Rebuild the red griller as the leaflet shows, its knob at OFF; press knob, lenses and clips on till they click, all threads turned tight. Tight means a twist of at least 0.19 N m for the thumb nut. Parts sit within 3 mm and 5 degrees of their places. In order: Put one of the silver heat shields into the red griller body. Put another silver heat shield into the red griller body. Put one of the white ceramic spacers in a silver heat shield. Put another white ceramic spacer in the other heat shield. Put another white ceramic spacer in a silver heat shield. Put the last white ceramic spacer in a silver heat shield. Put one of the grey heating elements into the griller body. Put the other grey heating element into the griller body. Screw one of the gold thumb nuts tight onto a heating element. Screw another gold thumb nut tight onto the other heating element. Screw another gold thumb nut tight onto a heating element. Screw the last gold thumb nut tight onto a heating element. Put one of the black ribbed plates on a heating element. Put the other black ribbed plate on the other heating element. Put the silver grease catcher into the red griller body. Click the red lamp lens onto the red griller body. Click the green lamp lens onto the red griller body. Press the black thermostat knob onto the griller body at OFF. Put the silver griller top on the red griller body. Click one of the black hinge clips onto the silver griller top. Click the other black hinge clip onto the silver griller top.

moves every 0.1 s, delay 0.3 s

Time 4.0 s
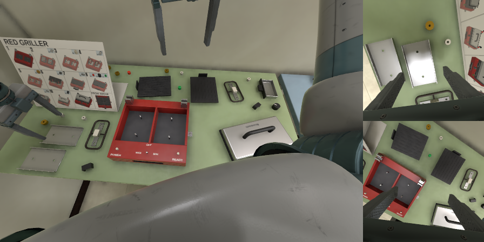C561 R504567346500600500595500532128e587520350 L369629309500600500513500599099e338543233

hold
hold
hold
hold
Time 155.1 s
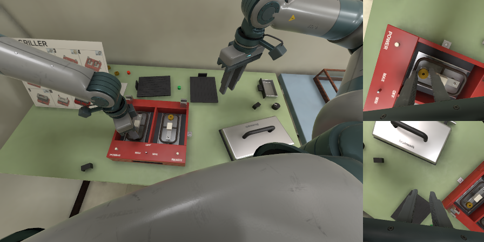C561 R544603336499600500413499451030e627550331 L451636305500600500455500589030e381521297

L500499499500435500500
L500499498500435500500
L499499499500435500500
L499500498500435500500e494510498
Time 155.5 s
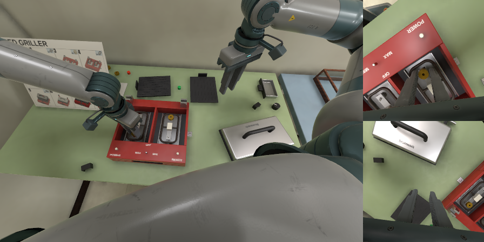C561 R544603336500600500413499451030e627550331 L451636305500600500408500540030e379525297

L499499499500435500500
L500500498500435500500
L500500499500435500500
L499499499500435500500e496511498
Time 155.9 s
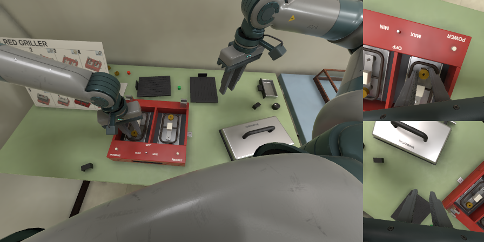C561 R544603336500600500413499451030e627550331 L451636305500600500408500460030e377529296

L499499499500435500500
L499499499500435500500
L500500499500434500500e497511499
L500500498500434500500
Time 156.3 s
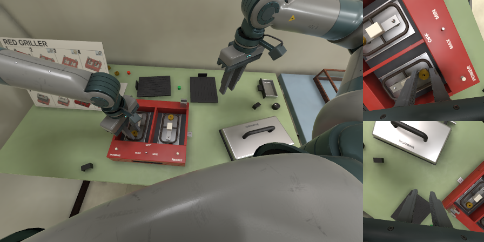C561 R544603336499600500413499451030e627550331 L452636305500600500467500406030e375533295

L500500499500435500500
L499499499500435500500e496510498
L499499499500435500500
L499499498500435500500
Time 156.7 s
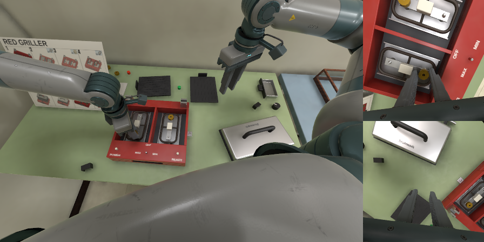C561 R544603336499600500413499451030e627550331 L452636305500600500547500412030e374537295

L499500498500435500500e496510498
L500500499500435499500
L500500499500435500500
L500499499500435500500
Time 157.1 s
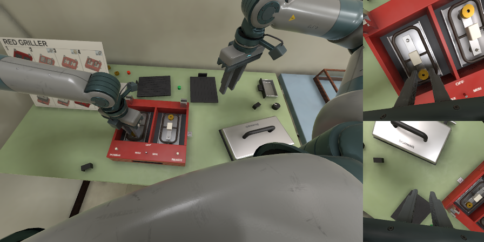C561 R544603336499600500413499451030e627550331 L451636305499600500597501474030e372541294

L500499499500435500500e497511498
L499499499500443500500
L499500498500464500500
L499500498
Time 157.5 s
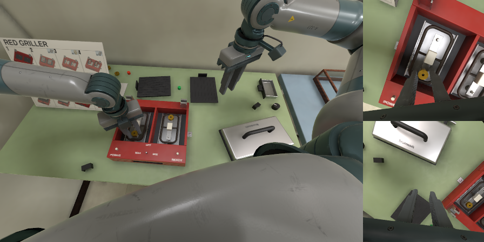C561 R544603336500600500413499451030e627551331 L452636305499600500585501553030e371545293

hold
L500499499501500499486
hold
hold
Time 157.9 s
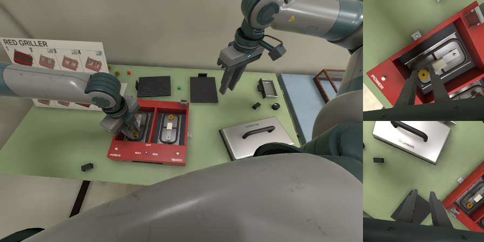C561 R544603336500600500413499451030e627551331 L451636305499600500548501588030e371548293

hold
L500499499500508500500
L500499499500527500500
L500499499500546500500e502490502
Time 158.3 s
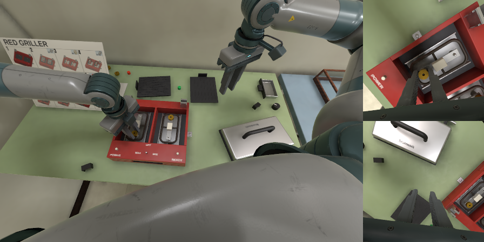C561 R544603336500600500413499451030e628551331 L451636305500600500547500588024e370548292

L499499499501556500490
L500499499501559500500
L500499500501560500500
L500499500500560500500e505489503
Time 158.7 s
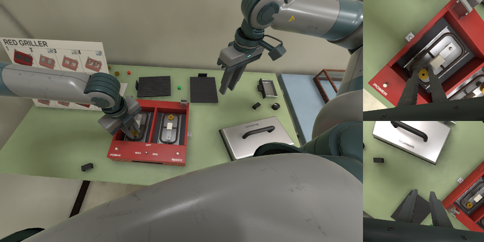C561 R544603336500600500413499451030e627551331 L452636305500600500570500572023e371547293

L500499500500560500500
L500499500501560500500
L500499500501560500500e503487502
L500499500501560500500
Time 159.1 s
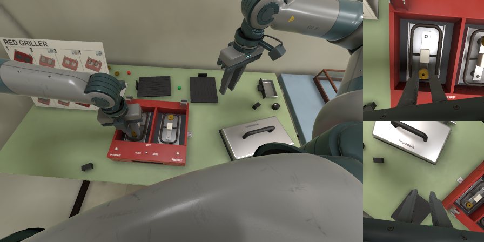C561 R544603336500600500413499451030e628551331 L451636305500600500600500505023e372543294

L500499500501561500500
L500499499501561500500
L500499499501560500500
L501499499501560500500e504490502
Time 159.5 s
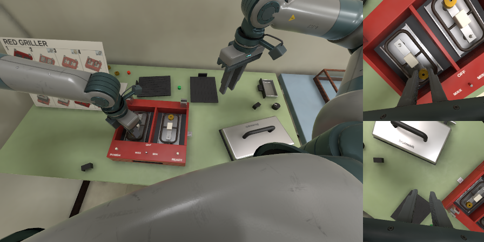C561 R544603336500600500413500451030e627550331 L451636305500600500576500435023e373538294

L501499499501560500500
L501499499501556500500
L501499499500545500500
L501499499500534500500e504493502
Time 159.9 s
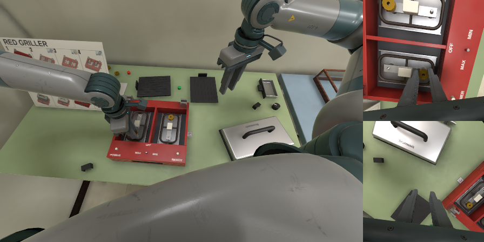C561 R544603336500600500413499451030e627550331 L451636305500600500510500400023e374535295

L501499499500528499500
L501499499500526499500
L500499499500526500500
L500499499500526500500
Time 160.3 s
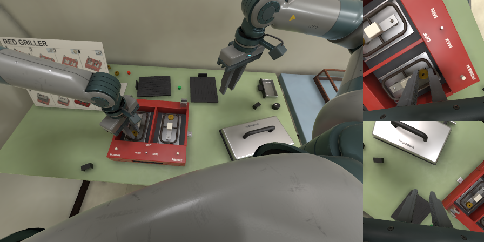C561 R544603336500600500413500451030e628550331 L451636305499600500452500412023e376532296

L500499499500526500500
L501499499500526500500
L500499499500526500500e503494501
L500499499500526500500
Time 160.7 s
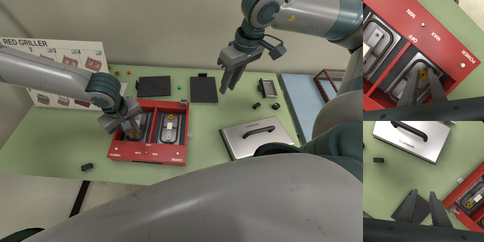C561 R544603336500600500413499451030e627550331 L451636305499600500426500433023e377530296

L500499499500526500500
L500499499500526500500
L500499499500526500500
L500499499500524500500
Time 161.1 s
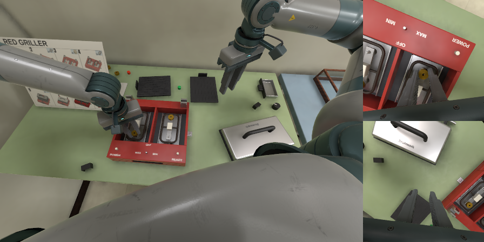C561 R544603336500600500413499451030e628550331 L451636305499600500408499461023e378528296

L500499499500519500500
L500499499500494500500
hold
hold
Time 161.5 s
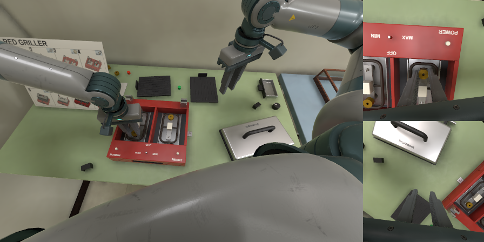C561 R544603336500600500413499451030e627550331 L451636305499600500400499492023e378527296

hold
hold
L500499498500504500500
L500499498500509500500
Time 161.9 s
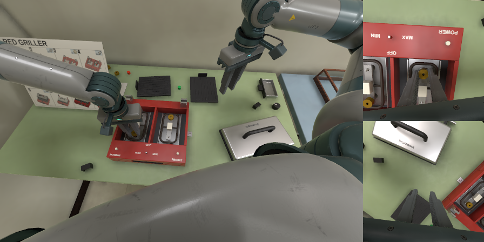C561 R544603336500600500413499451030e627550331 L451636305499600500401499488023e378528296

hold
hold
hold
L500499499500502500500
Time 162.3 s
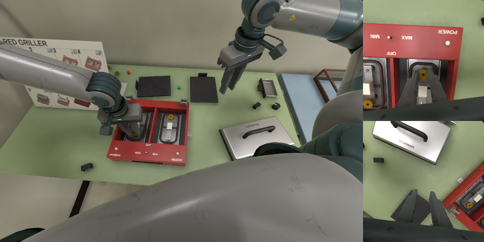C561 R544603336500600500413499451030e627550331 L451636305499600500400499491023e378528296

hold
hold
L500499499500501500510
L500499499500501500507
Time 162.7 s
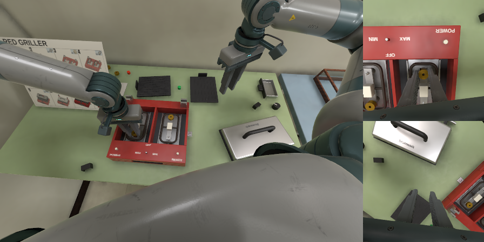C561 R544603336500600500413499451030e627550331 L451636305499600500400499495023e378527296

hold
hold
hold
hold
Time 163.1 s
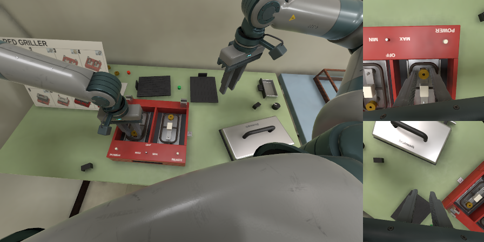C561 R544603336500600500413499451030e627550331 L451636305499600500400499496030e378527297

L499498498
L499488498
L499475499501500499500
L500461499
L500454498e495463484
L500454498
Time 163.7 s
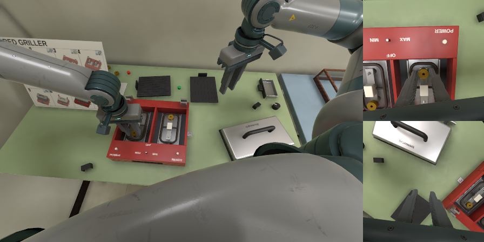C561 R544603336500600500413499451030e627550331 L451634305499600500400499496030e378526296

L500461498
L500476499
hold
L499498499
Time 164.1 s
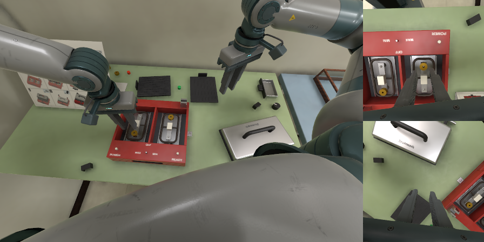C561 R544603336499600500413499451030e627550331 L451618305500600501400500496030e377515291

hold
hold
hold
hold
